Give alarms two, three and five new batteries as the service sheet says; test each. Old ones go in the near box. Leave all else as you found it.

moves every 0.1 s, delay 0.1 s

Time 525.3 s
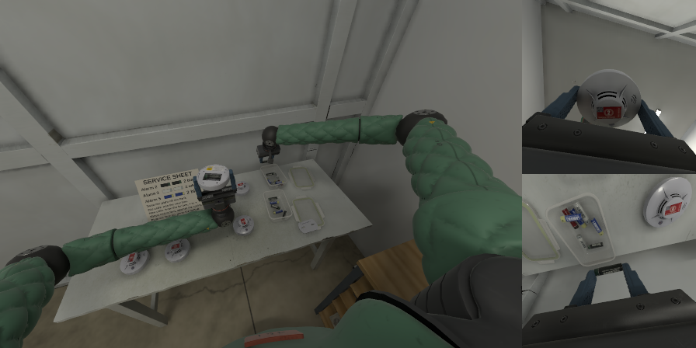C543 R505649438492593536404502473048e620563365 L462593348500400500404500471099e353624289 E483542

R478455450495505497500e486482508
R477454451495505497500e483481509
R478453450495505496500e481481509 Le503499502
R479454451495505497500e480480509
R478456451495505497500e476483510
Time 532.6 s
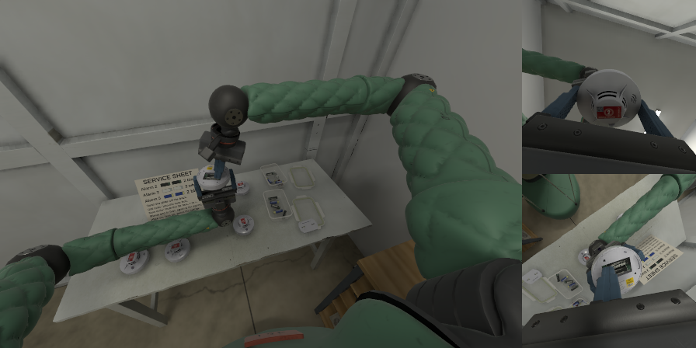C543 R466591345472596502404472506000e603542373 L462592349500400500404500471099e353623290 E483542

R493501499
R496496499
R498492498
R499492498
hold
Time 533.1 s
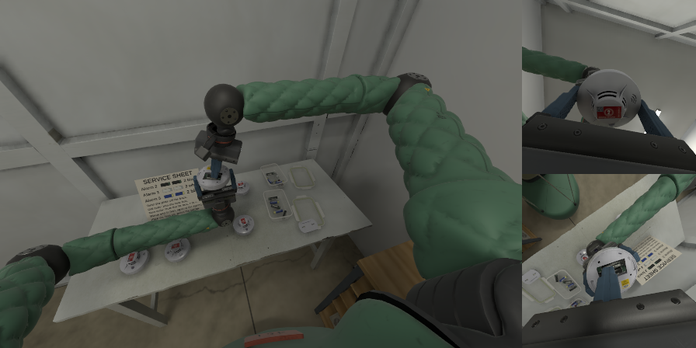C543 R464590345472596502404472506000e601542374 L462592349500400500404500471099e353623290 E483542

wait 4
R499499498
hold
hold
hold
R499489498500500500540
R502481499500499500540
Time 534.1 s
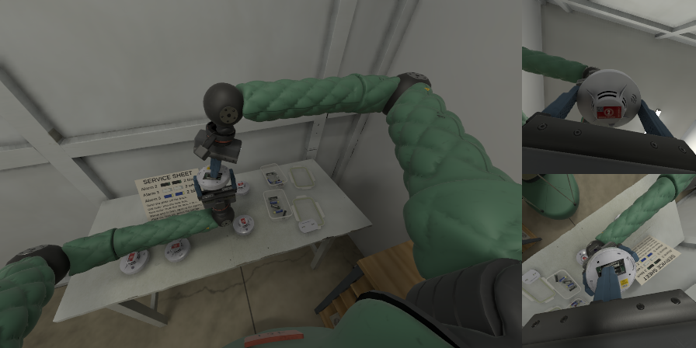C543 R464590345472596502404472506000e600542374 L462592349500400500404500471099e353623290 E483542

R513483500500495500540
R527492502500489499540
R543506505500483497532e543513484
R555518507501478496500e554516477
R560524508501476496500
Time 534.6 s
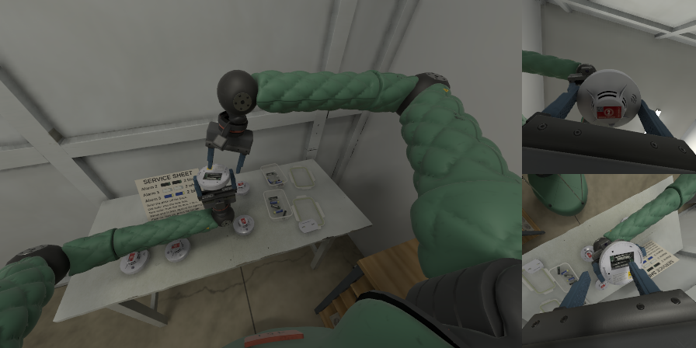C543 R475586346474597498404474491072e612542370 L462592349500400500404500471099e354623290 E483542

R561526508501476496500
R560524508501476496500
R559524508501476496500e547515465
R559525509502476496500e545513463
R558525509503476496500e542511462
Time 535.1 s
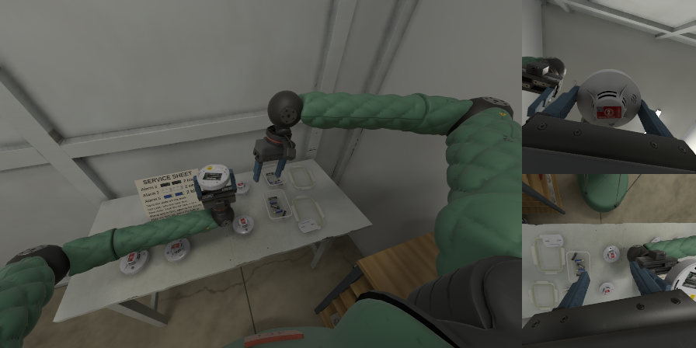C543 R507600351482598490416480449072e642552351 L462592349500400500404500471099e353623289 E483542

R556527508503475497500e538509462
R553527508503476497500
R550530508503476497500
R546533507503476497500
R539536506504476497500
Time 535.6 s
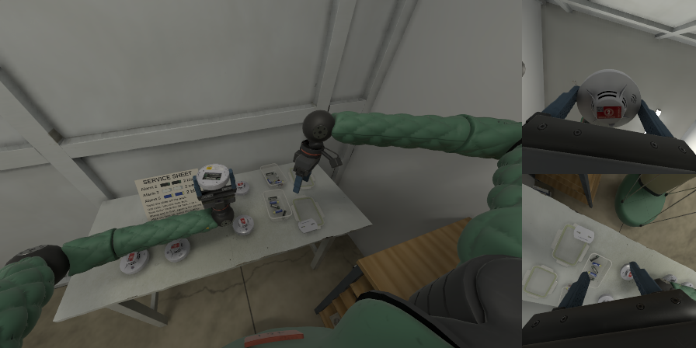C543 R537615357492599489447487417072e663556329 L461592349500400500404500471099e352623290 E483542

R534540506504476498500
R526544505504476498500
R519551503504476498500
R509556501504476499500e496512505
R503557500504476500500e492513510
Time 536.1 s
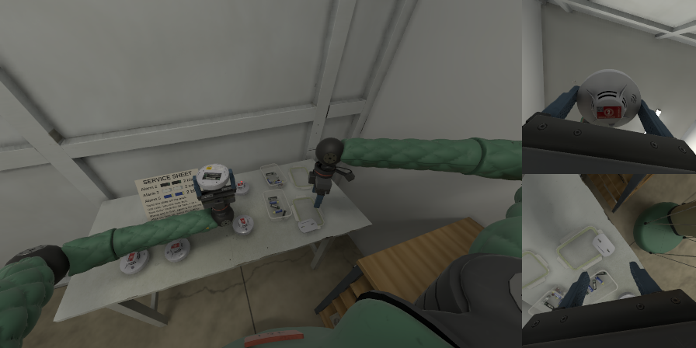C543 R554639360499600494489494401072e670561319 L461592349500400500404500471099e352623290 E483542

R500551500504479500500e491513512
R499543499504482500500
R499529499503486501500
R499517499502490501500
R499507499501495500500
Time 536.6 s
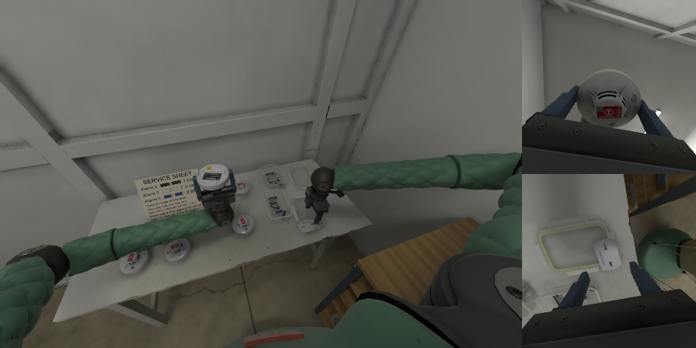C543 R555665360500600499525499403072e667567322 L461592349500400500404500471099e352623290 E483542

hold
hold
hold
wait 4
R500507499501500499500
R500518499502500499500
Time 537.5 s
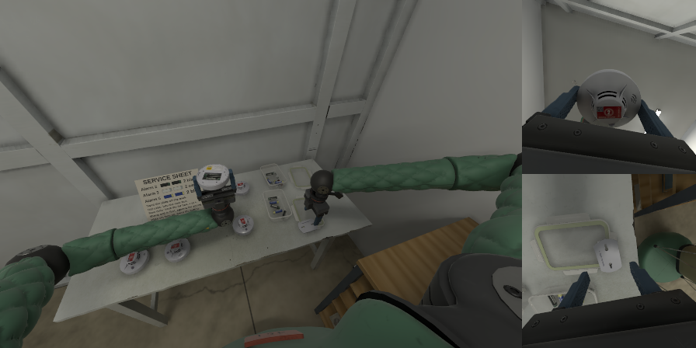C543 R555668360500600500529500404072e667568323 L461592349500400500404500471099e352623290 E483542

R500527500503499498500
R500532500503500498500
R499530499502500499500
R499524499e490509511
R500516499
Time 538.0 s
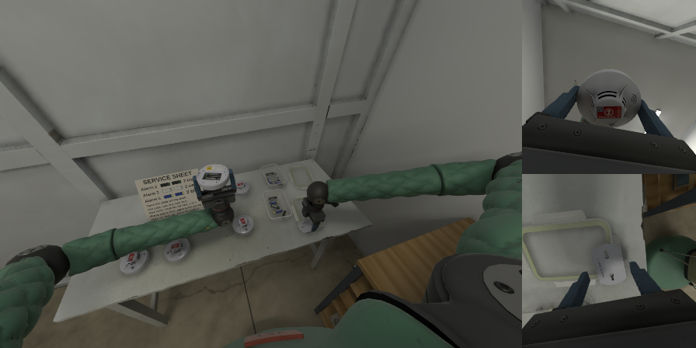C543 R555682361503600504530503405072e663574326 L461592349500400500404500471099e352623290 E483542

R500508499
hold
R499500498
R499499499
hold
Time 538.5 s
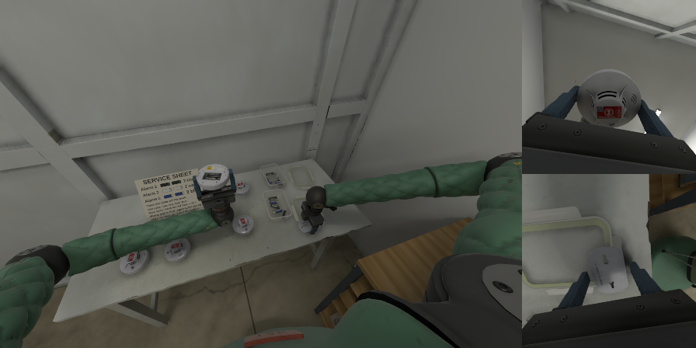C543 R555687361503600504530503405072e662575328 L461592349500400500404500471099e352623290 E483542

hold
hold
R500498499500500499460
R500498499500500499460
R499498499500500500460
R499499499501500500460
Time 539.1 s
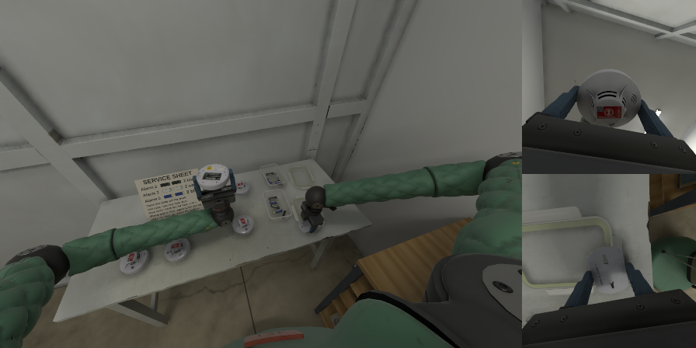C543 R555687361503600504530503405058e661575328 L461592349500400500404500471099e352623290 E483542

R500499498501500500490
R500499498500500500490
R500499499500500500490
hold
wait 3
R499490499
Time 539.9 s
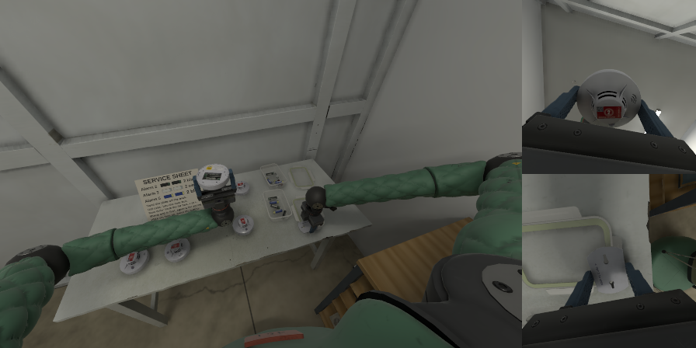C543 R555687361503600504530503405057e662575328 L461592349500400500404500471099e352623290 E483542

R499479499
R499465499
R498453498500499500500
R496442498
R493438498499499500500e504480498
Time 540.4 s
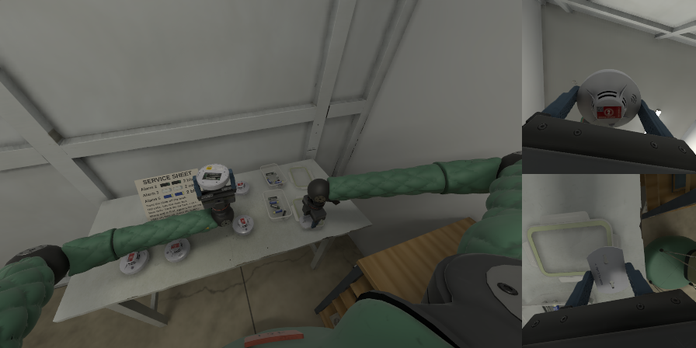C543 R555673361503600505531504405057e665571324 L461592349500400500404500471099e352623290 E483542

R490438498499498500500
R487439498499498500500
R484440497
R481442496499499500500
R478445495499498501500
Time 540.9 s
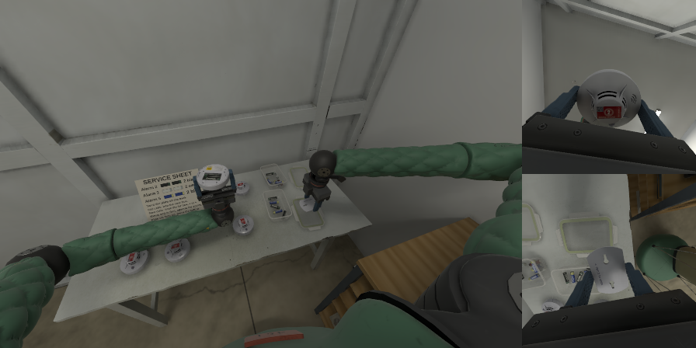C543 R549641360502600504533503406057e666562324 L461592349500400500404500471099e352623290 E483542

R475446495500498501500e483486522
R471449495500498500500
R468451494
R464453493499499500500
R460454493499498501500
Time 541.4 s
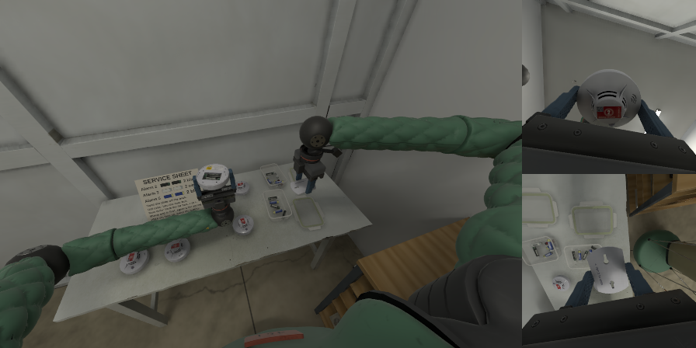C543 R535613358501600504536503407057e658555335 L461592349500400500404500471099e352623290 E483542

R456457492e459482539
R451460491500498500500e453480542
R446462491500498500500e446481543
R444466490e442482540
R441467489500499501500e439480537
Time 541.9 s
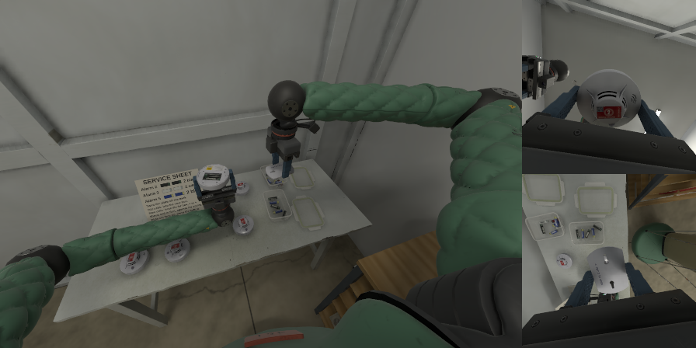C543 R511591354501600503539502408057e636545356 L462592349500400500404500471099e353623290 E483542

R439467490500498501500
R440468490499498501500
R441469489499498501500
R443471489e437482519
R445476490500499501500e441481514
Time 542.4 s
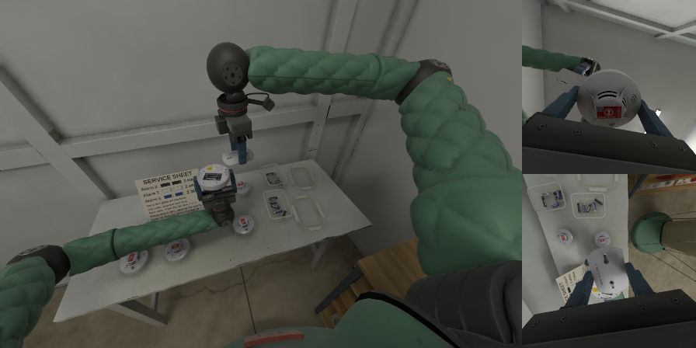C543 R480575349500600501542501409057e602533372 L462592349500400500404500471099e353623289 E483542

R453488491500498501500e449492511
R464504493e461505509
R481523496500499501500e480517507
R494534498
R501530499
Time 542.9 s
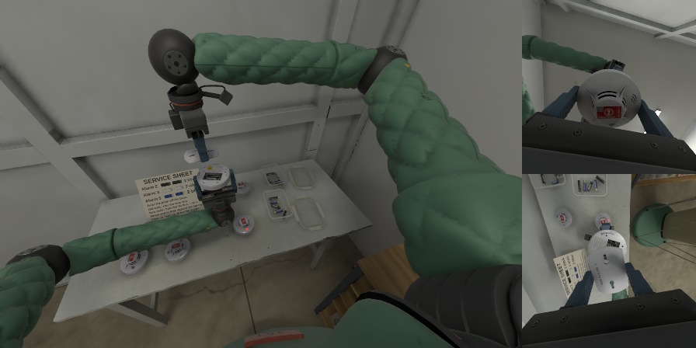C543 R458573346500600501544501410057e579529378 L462592349500400500404500471099e354623290 E483542

R502520499
R502508499
R501502498
hold
hold
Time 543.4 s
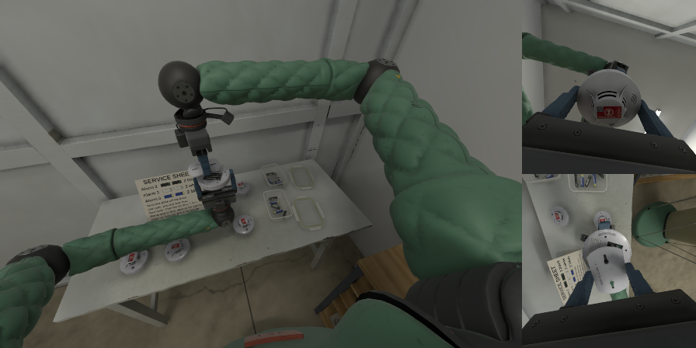C543 R458583346499600501544502410057e579535379 L462592348500400500404500471099e353623289 E483542

hold
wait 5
R501498499
hold
hold
hold
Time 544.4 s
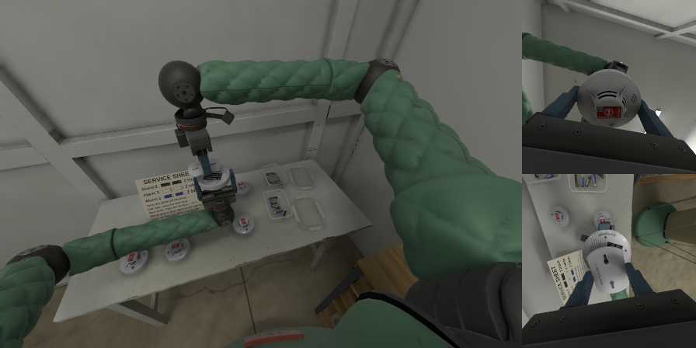C543 R458583346499600501544502410057e579535379 L462592348500400500404500471099e354623290 E483542

R506507501
R511514504
R511516505
R508515504500501500500
R504512501
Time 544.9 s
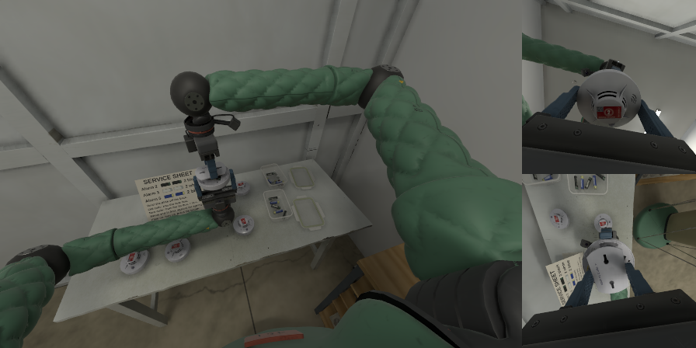C543 R462589348499600501544502410057e583538378 L462592348500400500404500471099e353623289 E483542

R501508499
R500503498500504500500
R500501498500509500500e500500500
R500500498500514500500
R500500499500517500500
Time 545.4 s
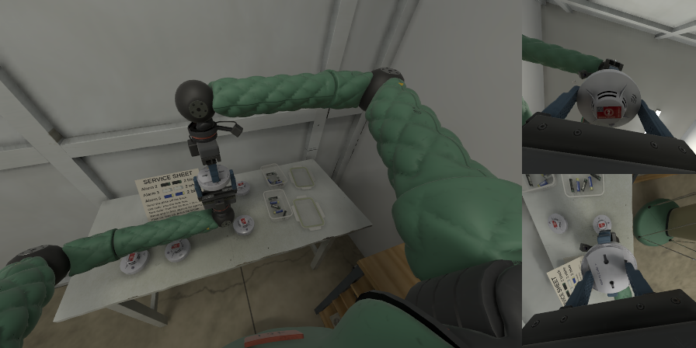C543 R463592348499600501535501406057e584540378 L462592348500400500404500471099e354623289 E483542

R500500499500518500500
R500500499500518500500
R500500499500518500500
R500500498500517500500
R500500498500515500500
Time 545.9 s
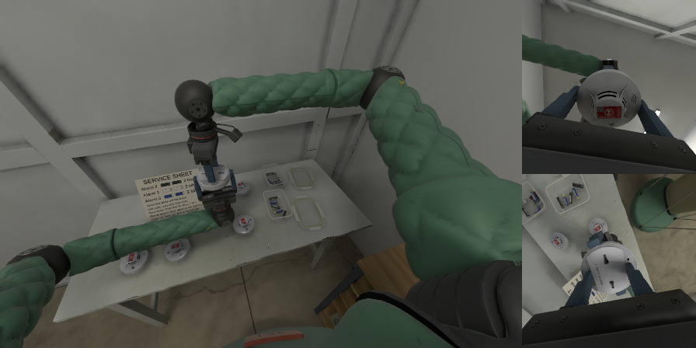C543 R462592348499600501504501400057e584539378 L462592349500400500404500471099e354623289 E483542

R500500499500511500500
R500499499
hold
R500497499500500500500
R500495499500499500500
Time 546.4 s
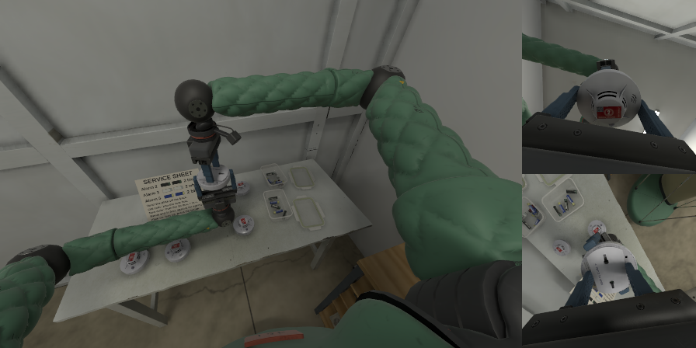C543 R462592348499600501493501400057e584539378 L462592348500400500404500472099e354623290 E483542

R500496499500499500500
hold
hold
R500499499500500500515
R500500499
R501498498
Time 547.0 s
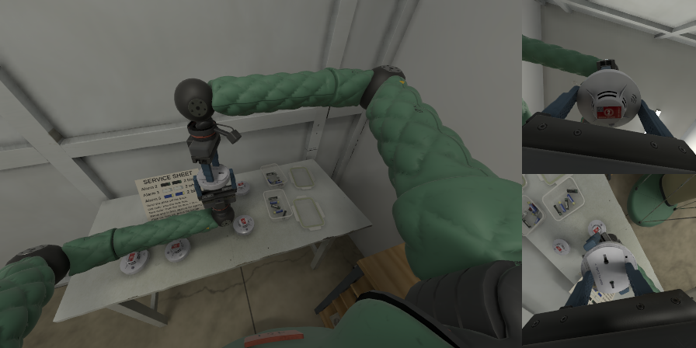C543 R462591348499600501494501400057e584539378 L462592349500400500404500471099e353623290 E483542

R501495498e501498500
R500489498
R499482499
R499473499
R499467499499500499500 L499497500499499500500
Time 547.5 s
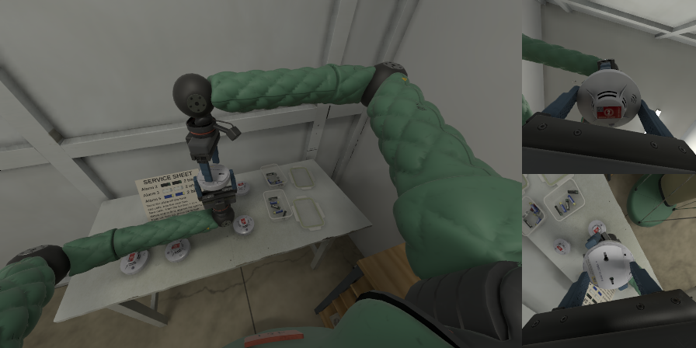C543 R462588348499600501494501400072e584536378 L462592348500400500404500471099e353623289 E483542

R499470498 L496495505495495499500
R500477498 L493493511491490498500
R500487498 L491491514488487497500
R500494499 L489490516486485497500
L489490517485485496500
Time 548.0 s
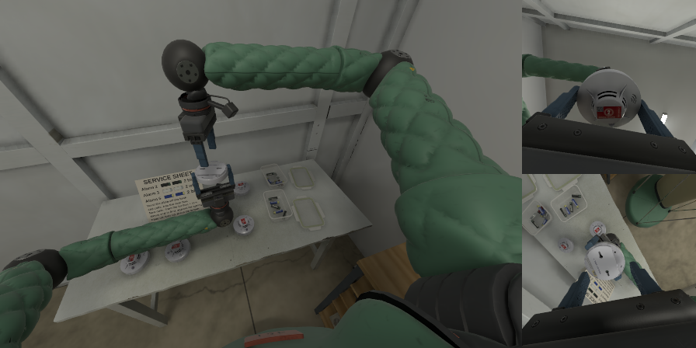C543 R462575348500600500494500400072e584530377 L460590353497401511409498459099e353625287 E483542

L488491517485485497500
L486494519483483498500e498506492
L483496521480482499500e497504492
L480498524477480500500e496506489
L479501524474479502500e496506489
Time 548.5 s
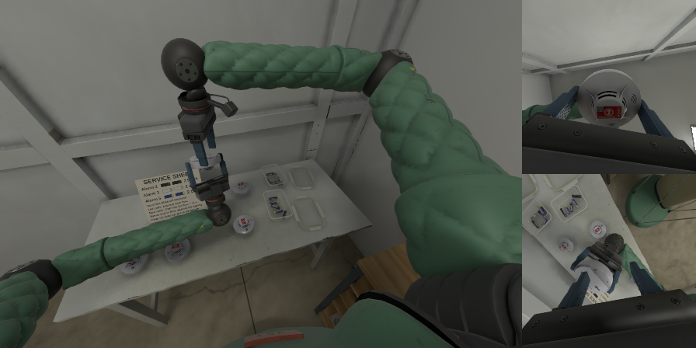C543 R462575348500600500494500400072e583530377 L452587364485409539425485435099e351629281 E483542

Re499501500 L477505524472479504500e494503489
L476509522471480506500e493501489
L476513520471482507500e492498490
L476515519470483508500e492496493
L477518516470486509500e490492494
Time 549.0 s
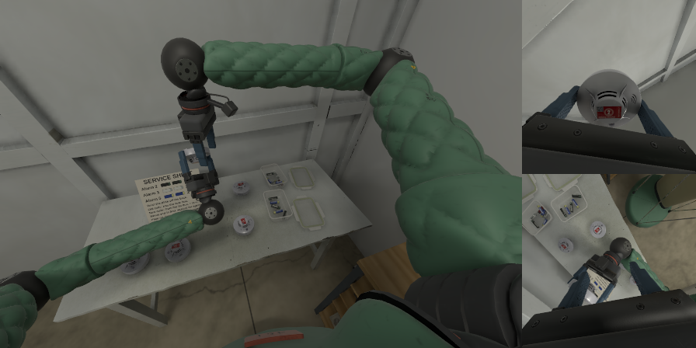C543 R462574348500600500494500400072e584529377 L440591377471435571455444430099e347630275 E483542

L478521514470488511500e488489494
L478523511469489512500e487487495
L477525510468491512500e487484497
L478526506468494513500e485481496
L479527503469497513500e483478495
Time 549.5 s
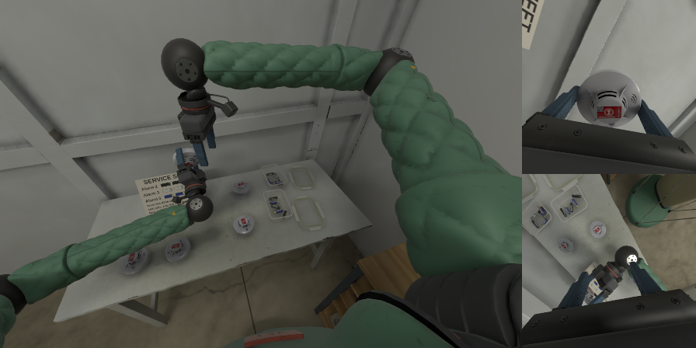C543 R462575348500600500494500400072e584529377 L427604385462475589483407467099e340624271 E483542

L479529501468498513500e483477496
L479529499468499513500e485477498
L480529496468503514500e483474496
L482528492469506513500e482472493
L481529490468508512500e483471493
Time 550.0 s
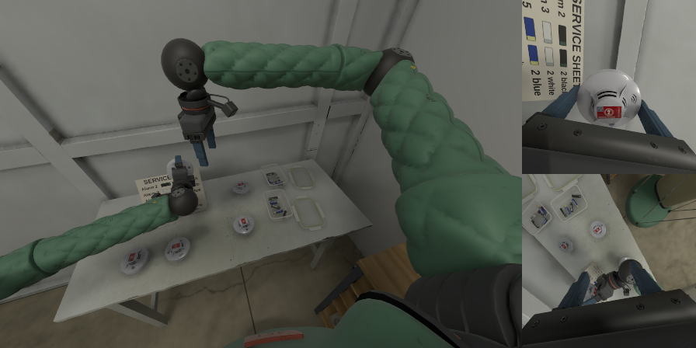C543 R462575348500600500494500400072e584529377 L415620385461519590509403524099e331611268 E483542

L482528488469509512500e485472495
L482526486469512511500
L483524483470514509500
L483523481470516508500
L483522480470517508500
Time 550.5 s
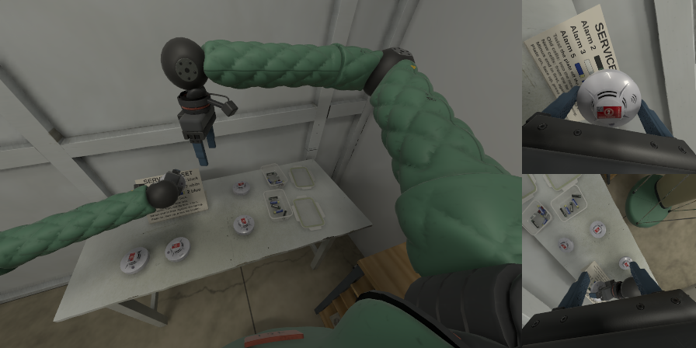C543 R462574348500600500494500400072e584529377 L405635379469560574537436567099e322595263 E483542

L484518479472518506500
L483515477472520504500
L481513477473521503500
L476509479475521502500
L465505484477521500500
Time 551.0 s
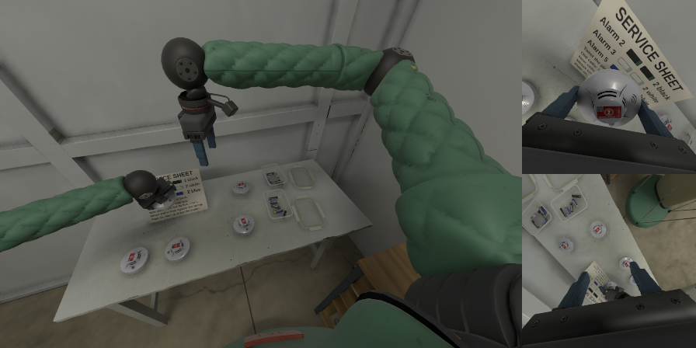C543 R462574349500600500494500400072e584529377 L395646367482588543568479570099e315582256 E483542

L453500489478521498500
L441496495479521496500e494482489
L433495501481520496500e496485494
L431494512488513497500e499491501
L430494520494507499500e501496506
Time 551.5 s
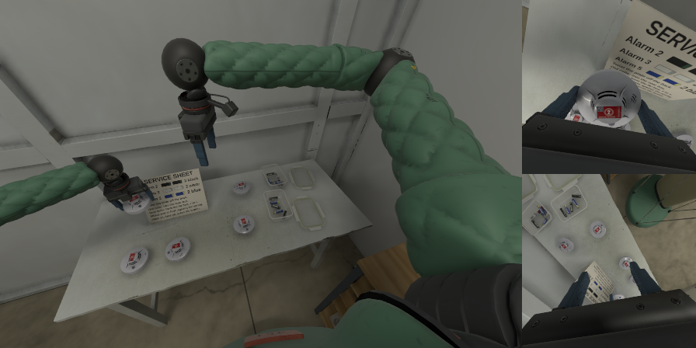C543 R462575349500600500494500400072e585529377 L368647363497600509591499542099e311572248 E483542

L434495523496504499500e503499511
L443499521498503500500e505502517
L458511515499502501500
L473523509499501501500
L488535504
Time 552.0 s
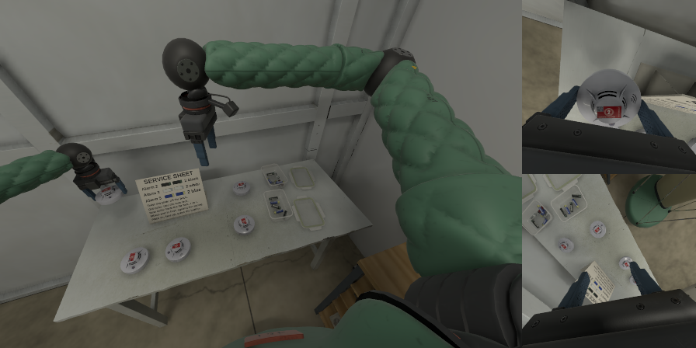C543 R463575348500600500494500400072e585529377 L336648374500600502594499534099e312571250 E483542

L498541501
L502545499e508520514
L502544499e509520516
L502541500e509519514
L502541499e510521515
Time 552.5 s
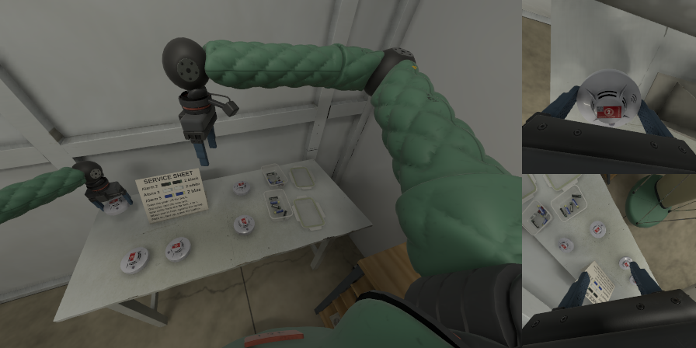C543 R463574348500600500494500400072e585529377 L332671375500600501594500534099e314579254 E483542

L501531499e509518513
L502521499e507512510
L502513499
L502508499
L501503499
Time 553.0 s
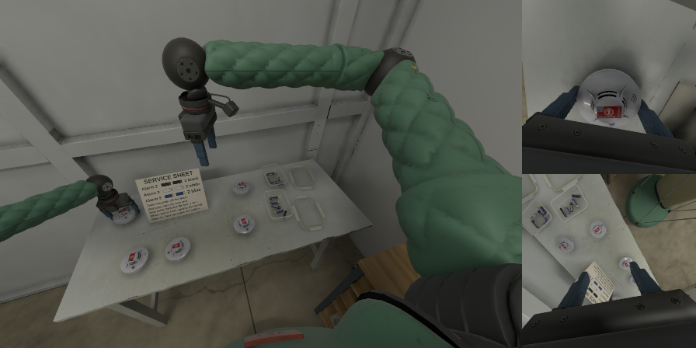C543 R463574348500600500494500400072e585529377 L333687375500600501594500534099e317585257 E483542

hold
hold
hold
hold
R502499500
hold
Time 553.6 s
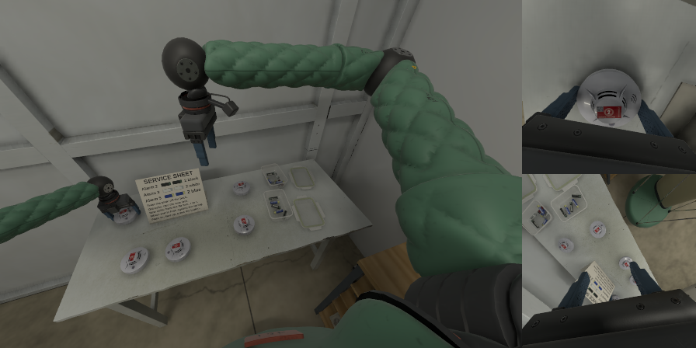C543 R463574349500600500494500400072e585529377 L332688375500600501594500534099e317586257 E483542

hold
hold
R501499499 L501499499500500500511
hold
hold
hold
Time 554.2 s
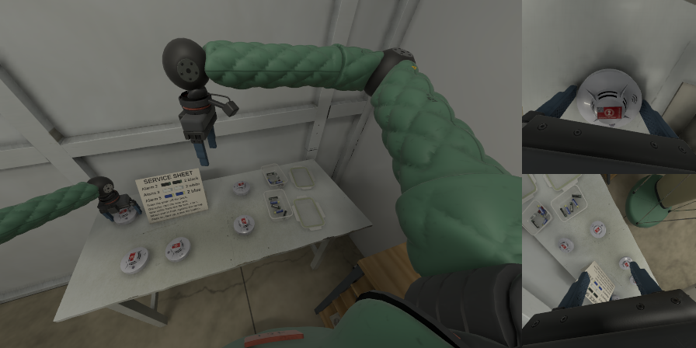C543 R463575349500600500494500400072e585529377 L332689375500600501594500534110e317586257 E483542

L501496500
L501495499
L501491499500497500500
L501486499500492500500
L501482499499487500500
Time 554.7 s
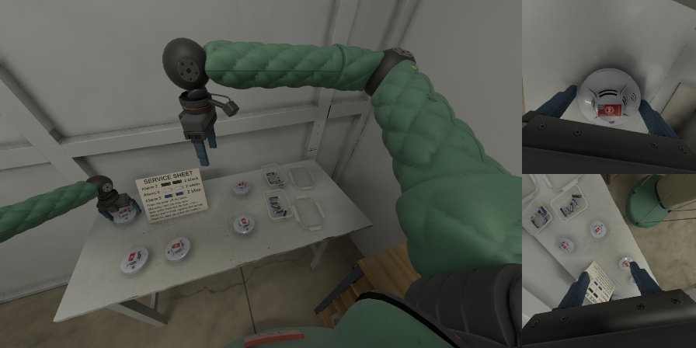C543 R463575349500600500494500400072e585529377 L332686375500600501593500537110e317585256 E483542

L501479499499483500500
L501479497499483500500
L500482493499485500500
L497485484500488500500
L493491472500494500500
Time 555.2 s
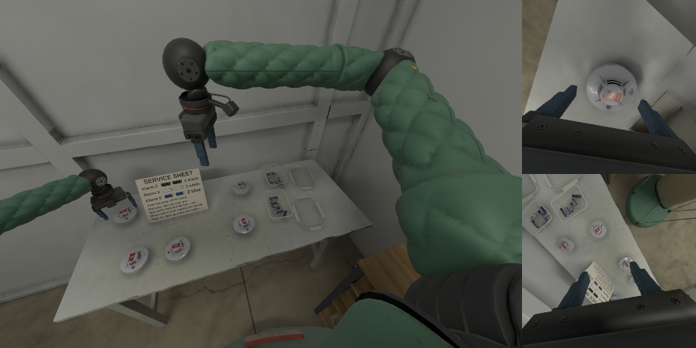C543 R463575349500600500494500400072e585529377 L332677373500600500579500562110e315582254 E483542

L491497465500498500500
L491503465e494496480
L494508474
L498513487
L501515495499500500500
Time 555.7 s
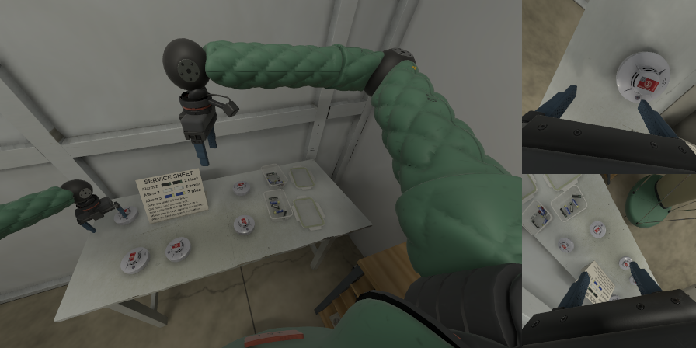C543 R463575349500600500494500400072e585529378 L328679358500600500576500565110e311579240 E483542

L501510499
L501503500
hold
L500497498
L500489499
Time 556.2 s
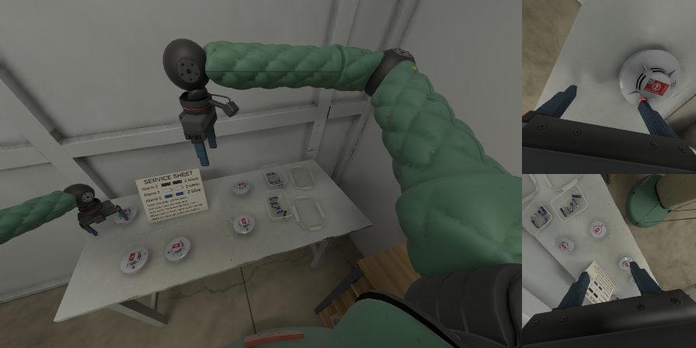C543 R463575349500600500494500400072e585529377 L328683358500600500576500565110e311581240 E483542

L501479499
L501470500
L501469499
L502474499
L501482499
